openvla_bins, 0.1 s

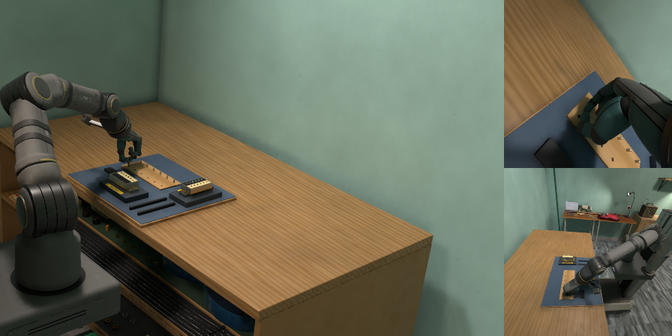R -334 -15 2082, -10 92 38, 61 -25 75, 0, tips 15 32 90, 16 45 92, 5 37 57. Base. Camera 843, 10 -92 -38

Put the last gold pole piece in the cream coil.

130 124 120 128 128 128 0 128 128 128 128 128 128 128 128 128 128 128 128
